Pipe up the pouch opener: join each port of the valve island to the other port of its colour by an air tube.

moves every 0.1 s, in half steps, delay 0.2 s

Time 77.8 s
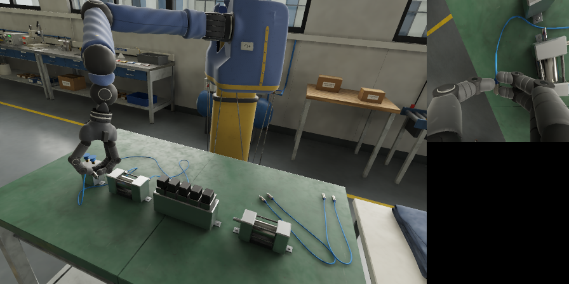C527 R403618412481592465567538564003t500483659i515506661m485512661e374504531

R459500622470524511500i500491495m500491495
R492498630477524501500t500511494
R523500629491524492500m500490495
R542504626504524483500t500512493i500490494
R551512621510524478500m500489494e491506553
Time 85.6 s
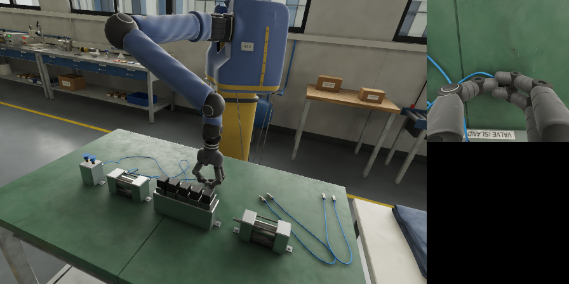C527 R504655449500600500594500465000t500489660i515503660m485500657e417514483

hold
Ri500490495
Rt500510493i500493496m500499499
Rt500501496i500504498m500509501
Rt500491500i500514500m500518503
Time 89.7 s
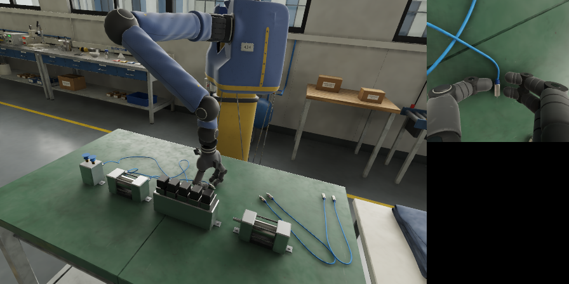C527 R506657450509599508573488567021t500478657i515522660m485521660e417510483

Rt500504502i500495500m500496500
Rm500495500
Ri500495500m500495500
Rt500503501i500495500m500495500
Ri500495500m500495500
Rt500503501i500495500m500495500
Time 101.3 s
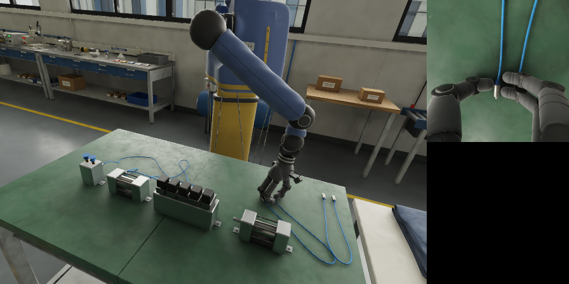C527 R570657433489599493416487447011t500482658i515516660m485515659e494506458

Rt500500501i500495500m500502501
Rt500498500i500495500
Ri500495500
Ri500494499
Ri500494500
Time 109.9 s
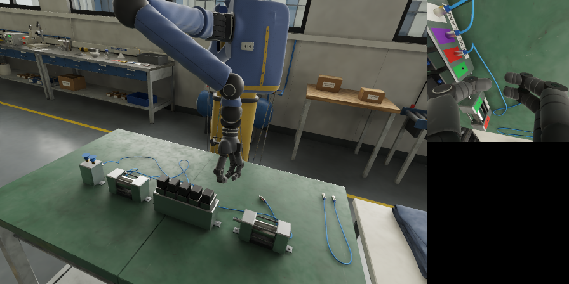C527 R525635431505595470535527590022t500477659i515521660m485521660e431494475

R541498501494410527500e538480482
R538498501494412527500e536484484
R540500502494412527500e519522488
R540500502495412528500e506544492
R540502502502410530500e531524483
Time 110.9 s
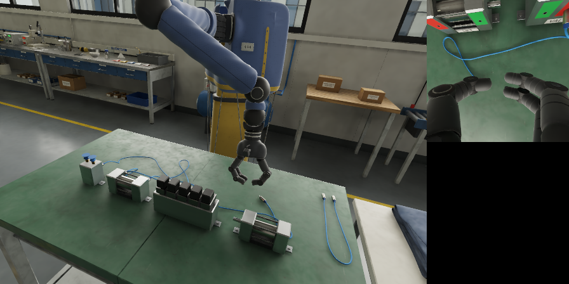C527 R545637431501598479404507528022t500477659i515521660m485521660e455493465

R549510502521418524500e598508475
R554510500520424520500e606496478
R549510502513444512500e583500485
R540510502507466507500e559506491
R523504501501484501500e533506495
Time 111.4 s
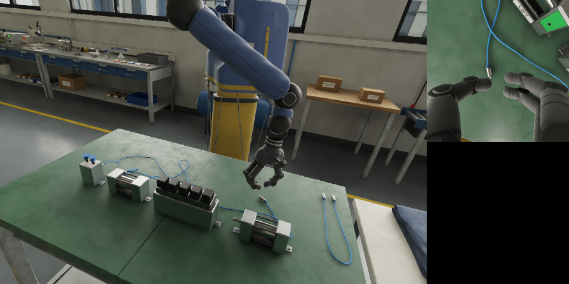C527 R558640431489599494410487458022t500477659i515521660m485521660e480493460

Re511506498
hold
hold
R503514497500498500500
R505532493500496500500
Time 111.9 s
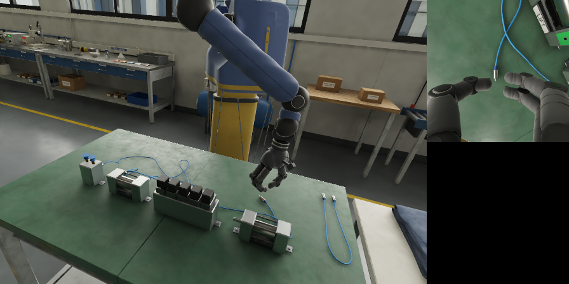C527 R560641431489599493412487454022t500477659i515521660m485521660e484493459

R505550490500494500500e497564497
R502558490501492499500e495578497
R499554496e497564497
R500536497
R502526506
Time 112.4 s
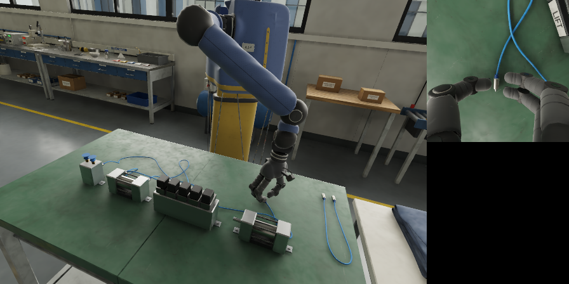C527 R561653428490599494415488449022t500477659i515521660m485521660e484505459

R504508502
R501502501499498501500
hold
Rt500499502
hold
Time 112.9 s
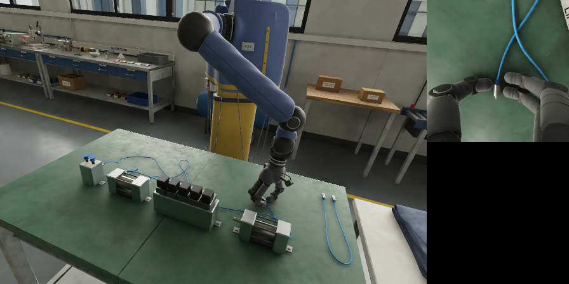C527 R561657429490599494415488448020t500478657i515521660m485521660e485508459

Rt500502502i500496500m500496500
Rt500503501i500495500
Rt500503501m500495500
Rt500503500i500495500m500495500
Rt500503500i500495500m500495500
Rt500503501m500495500
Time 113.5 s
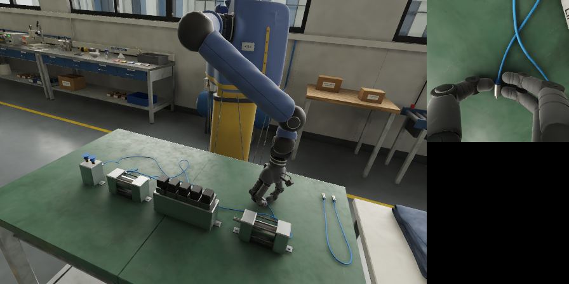C527 R561657429490599494415489448013t500481658i515516660m485517660e485508459

Rt500503501i500495500m500495500
Rt500503501i500495500m500501500
R499502501t500498501i500495500m500501500
Ri500495500
Ri500494500
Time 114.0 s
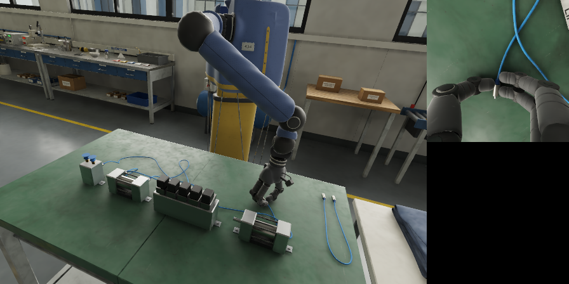C527 R561657429490599494415488448007t500483658i515510661m485514660e485508459

Ri500494500
Rt500500501i500499499
Rt500509496i500494495m500492496
Rt500518491i500487491m500485492
Rt500524485i500482487m500480488
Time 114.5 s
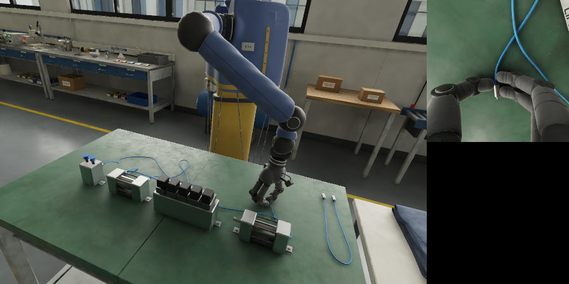C527 R561657429490599494415488448005t500482657i515506660m485514660e485508459

R499498501t500522487
R499494501i500483489m500480489
R499488501
R501474501
R503458500499506499500t500518489i500485491m500482491
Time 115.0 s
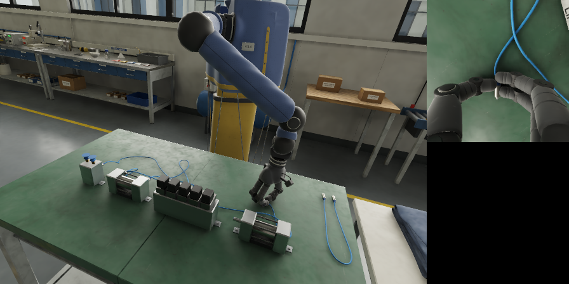C527 R561656429490599494415488448000t500486657i515504659m485513660e485508459

R506450498498534494500t500516491i500487492m500484492
R507450496498564491500
R506456492498584489500t500518489i500486490m500483491
R508464491497594487500t500520487i500484489m500481490
R509470489498598486500t500522484i500482487m500480488e463526506
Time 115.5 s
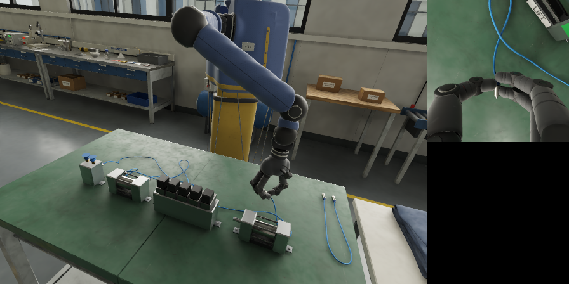C527 R562645427494600495401493486000t500486658i515504660m485512660e477506459

R513474488499598487500t500523483i500481486m500479487e471526507
R514476485501598489500e480530504
R515480487501600492500e486532505
R513484488502600493500e494532502
R515484484502600496500
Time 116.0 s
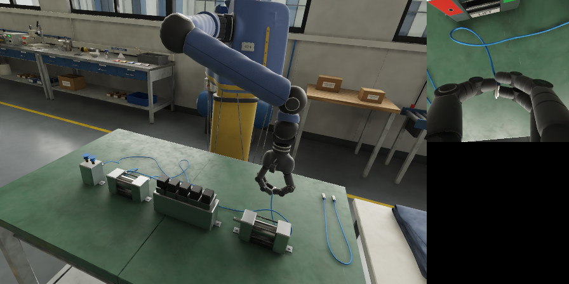C527 R565639424501600496428503570000t500486658i515504660m485512660e470512461

R515490484502600496500
R518494484502600496500
R518496484502598496500
R518498484501598499500e521532500
R518500484501600499500e526528499
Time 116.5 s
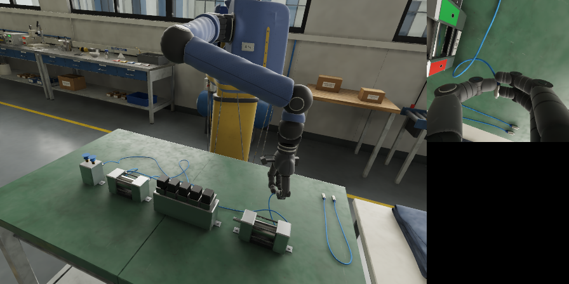C527 R570637418502600496521503598000t500486658i515504660m485512660e471521461

R519500483501600499500e528530499
R518504481500600497500e528534499
R518506481500600500500e534532499
R517508480500600500500e533530501
R513512478499598499500e531524499
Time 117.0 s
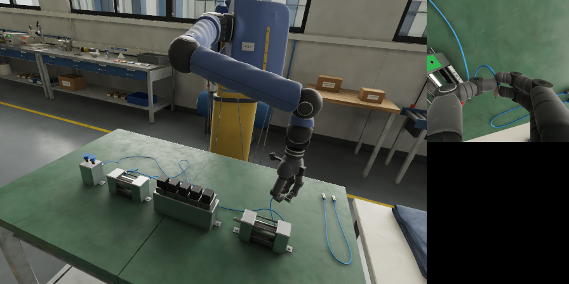C527 R574638413500600496590501543000t500486658i515504660m485512660e478528461

R504516475499596499500e530496495
R502516475499588499500e530468492
R496516474499566499500e527466492
R491516478499542499500e516490497
R494510487499520499500e506506500
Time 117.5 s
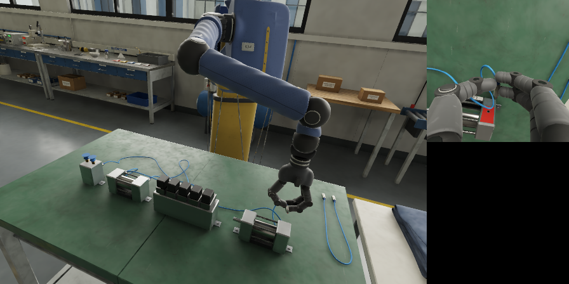C527 R575643406498600496596501473000t500486658i515503660m485512660e486525460

Rt500522484i500482487m500479488
Rt500519487i500484489m500482490
Rt500517489i500486491m500484492
hold
hold
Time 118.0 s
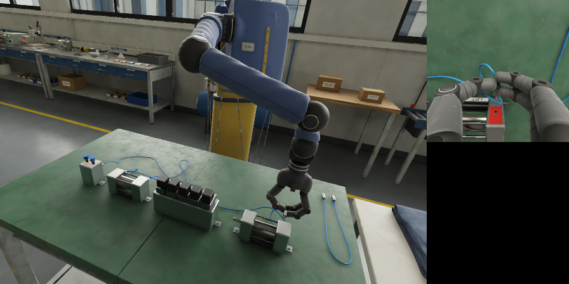C527 R574645404499600496594500465000t500486659i515504660m485512660e486525460

R499498493
R493498483500502500500
R490500474503502500500
R490500471503502500500
R490498474
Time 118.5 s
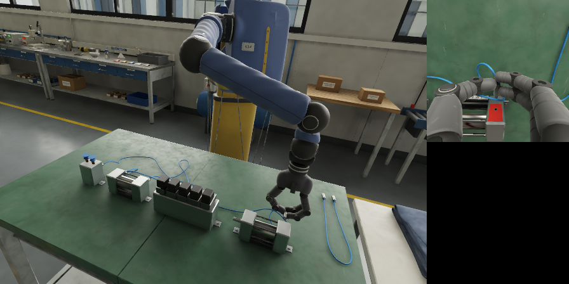C527 R572645400499600498593500464000t500486659i515503660m485512661e487526460

R490498480
R494496484500500500500
R497496487
R497496487
R495498488
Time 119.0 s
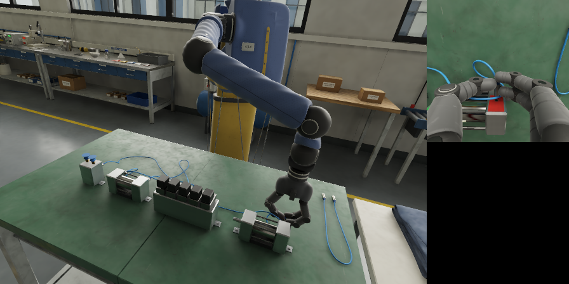C527 R570645394499600498593500463000t500486659i515503660m485512661e489526460

R495498488e513494499
R494496484t500520487i500484489m500482490e517488498
R491496481t500522484i500482487m500480488e521488497
R491496478t500524483i500481486m500478487e518490500
Rt500524482i500481486e517494498
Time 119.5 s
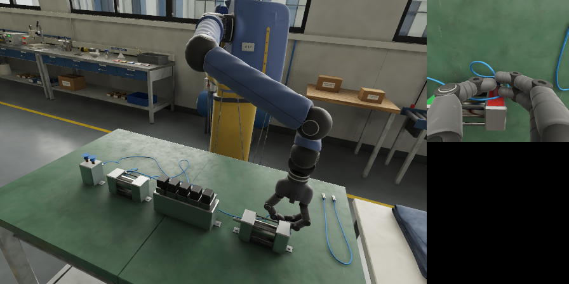C527 R569645392499600498593500463000t500486659i515503660m485511661e492523459

hold
R496496490
R498496494t500525482
R499496496
hold
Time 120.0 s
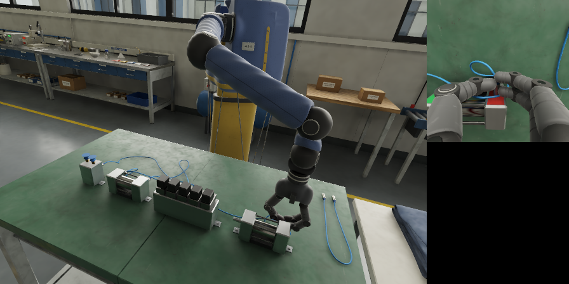C527 R569645392499600498593500463000t500486659i515503660m485511661e492522459

hold
R499496499t500522484i500484488m500481488
R500496503t500511492i500497494m500492494
Rt500497498i500513499m500505498
Rt500492500i500517500m500510500
Rt500491500i500517500m500511500
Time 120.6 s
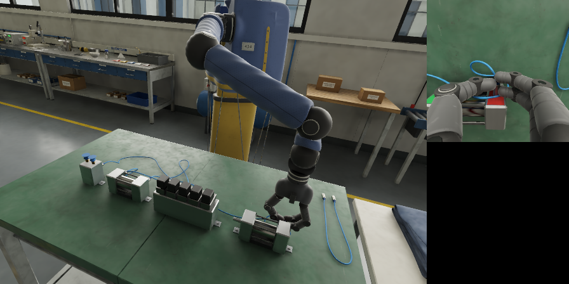C527 R569646392499600498593500463002t500485658i515507660m485512660e491522459

R501494501t500492501i500511501m500510501
R503488503t500497500i500504500m500508500
R504478507
R510462526t500501500i500499500m500503500e492476499
R520452547497496500500m500499500e485452498
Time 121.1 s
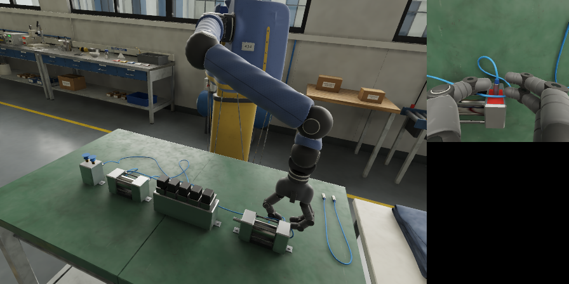C527 R570643392499600498593500463024t500476658i515522660m485524660e491521459

R537456563487470498500m500496500e469448501
R551468573475440496500e454468503
R556484566459426496500e444486507
R558492553451422496500e446494508
R557498543446422500500e460492506
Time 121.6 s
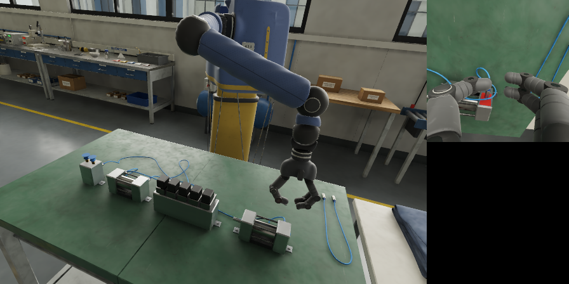C527 R581635408507597476600494506022t500477658i515521660m485521660e480510459

R556498539446422505500e473492503
R557502537451420514500e497488497
R557500535456418523500e520476498
R559498533464416532500e543464494
R559500533471418539500e566456493
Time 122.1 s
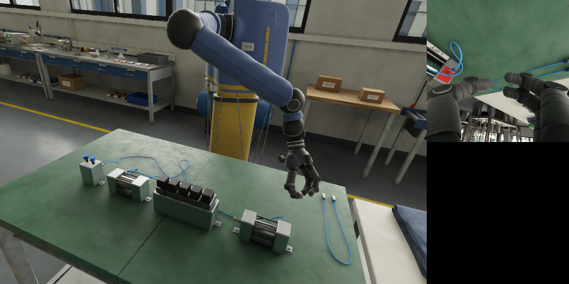C527 R596635417526582450568521570022t500477658i515521660m485521660e478505459

R560498532475418544500e583448494
R559498531476418545500e588448497
R558500529483418547500e565482498
R558498529494420551500e558502499
R558500529508422554500e572512500
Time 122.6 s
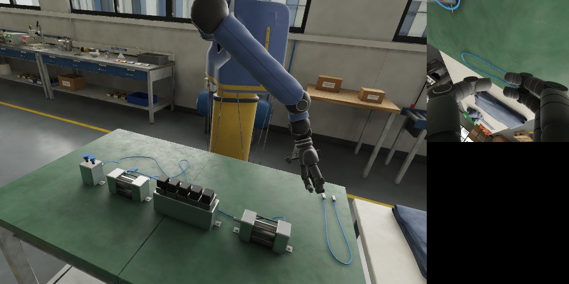C527 R611636426529584455488550586022t500477658i515521660m485521660e498493459

R559500525519426555500e599514503
R559502525528430553500e603544505
R558502523532434552500e609574508
R551508524533442543500e625568518
R548512524529450533500
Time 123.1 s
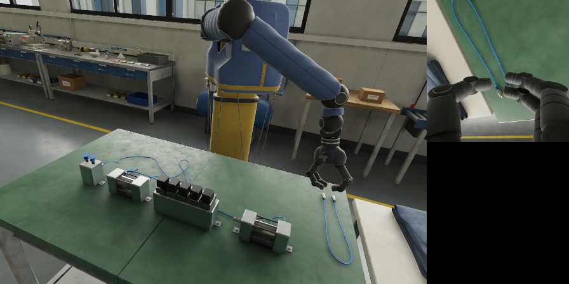C527 R623637432508598483425517564021t500477658i515521660m485521660e521501460

R547510523525456526500
R547510526519464518500
R545512524512474511500
R529508517504484504500
hold
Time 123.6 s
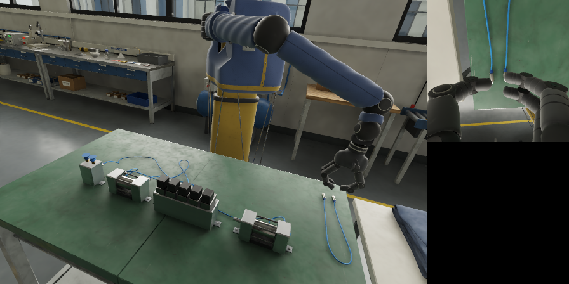C527 R636641439489599504406488531021t500477658i515521660m485521660e551507469

R499498501500500500500
hold
hold
hold
hold
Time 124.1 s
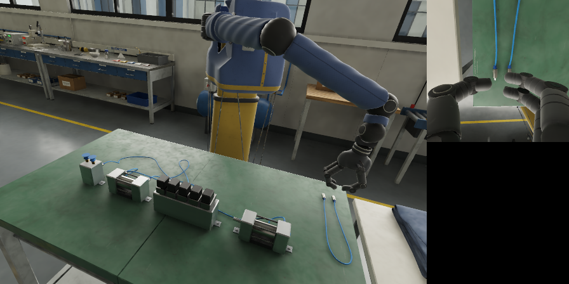C527 R636641439488599504405488530021t500477658i515521660m485521660e554507470

R500512497499498501500
R496530493499496501500
R495550491500494500500
R495558488499492499500
R498554494
R497538497
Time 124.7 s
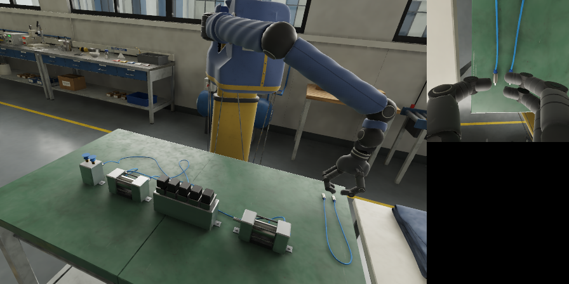C527 R636649437488599504405487527021t500477658i515521660m485521660e556514471

R500522503
R500510503
hold
Rm500501501
Rm500501502
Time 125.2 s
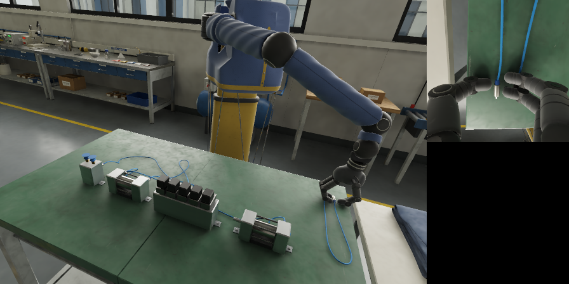C527 R635656436488599503404488525021t500477658i515521660m485520659e558518472

hold
Rt500500501m500501503
Rt500504501i500495500m500497502
Rt500505500m500496501
Rt500505500i500495500m500496500
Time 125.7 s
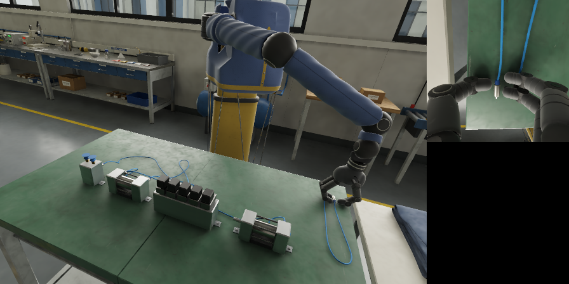C527 R635656436488599503404487525020t500478658i515521660m485520659e558518472

Rt500504500i500495500m500496500
Ri500495500m500496500
Rt500503500i500495500m500496501
Rt500503500i500495500m500496501
Rt500499500i500495500m500502501
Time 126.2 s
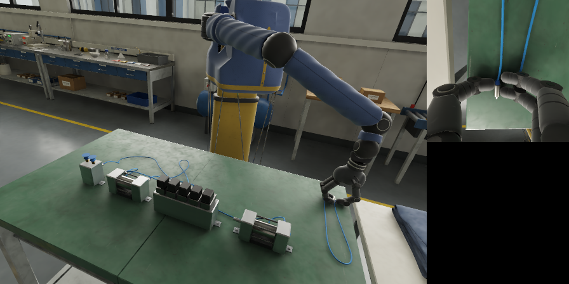C527 R636656436488599503404488525008t500483659i515513660m485514659e558518472

Ri500495500
R500504503i500494500
Ri500494499
Rt500501500i500498499
R500502503t500504498i500498498m500497499
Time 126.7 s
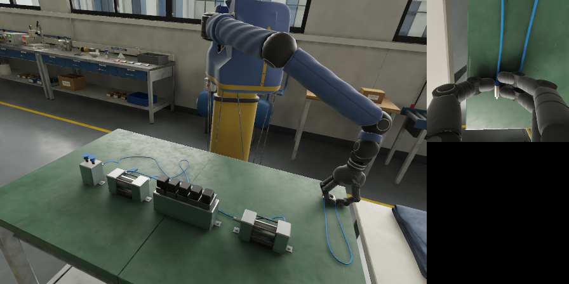C527 R635656436488599503404487525006t500483658i515507661m485514660e558518472

R500498503t500505498i500498498
R500490503t500504499i500498499
R500476503
R494458502496504498500t500504499
R477438501491520492500t500504498i500497498m500496499
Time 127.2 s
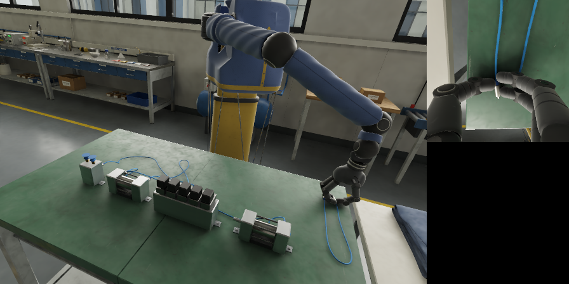C527 R635655436488599503404488525003t500485658i515506660m485514660e557516472

R459428499482536486500t500505498i500496498e393448458
R449440497476544476500t500505497m500495498
R448460501473544470500t500506497i500495497
R443472499474546467500m500494497
R441480499473550463500t500507496i500495497
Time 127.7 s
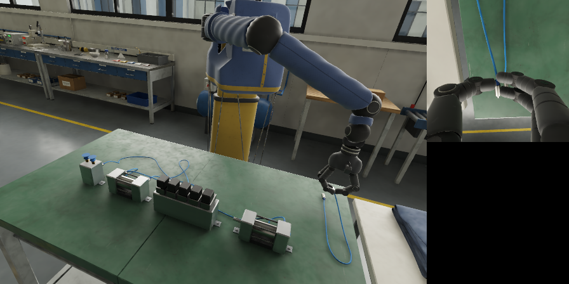C527 R626641435503599487416510553002t500485658i515506660m485514660e528506461

R439486501472556456500i500494497m500493497e373480489
R433492500475560450500t500508496
R432490499478564445500m500492497
R422500497489568445500t500509495i500493496m500492496e348576512
R420500494500572446500t500509495m500491496e364574521
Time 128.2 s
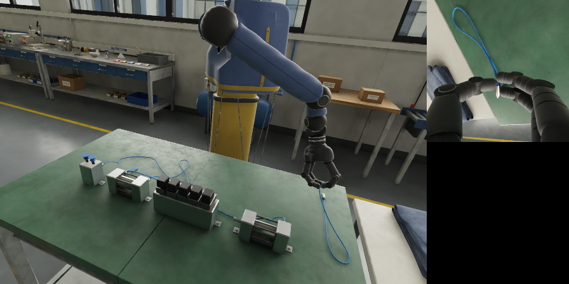C527 R610637433527586456465551579002t500486659i515505660m485514661e491507458

R421502492513574451500t500510494i500492495e384568525
R425502494524576455500m500490495e402562528
R425500491527576458500t500511494i500491495e410554529
R424500493528576459500e422550532
R425498491530576465500t500512493m500489495e437538526
